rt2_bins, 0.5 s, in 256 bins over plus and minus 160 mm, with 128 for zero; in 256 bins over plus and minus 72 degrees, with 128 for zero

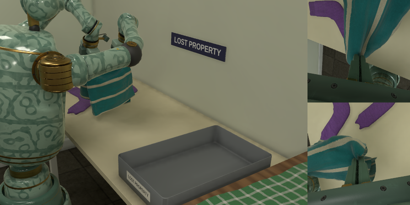R 524 153 269, 0 35 -94, 100 0 0, 3. L 357 155 266, 2 35 -94, 0 -94 -35, 2. Base. Camera -234 -1272 704, 52 77 -37, 83 -55 1

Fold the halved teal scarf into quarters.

0 128 60 54 114 128 128 242 128 61 57 114 128 127 249 128 128 128
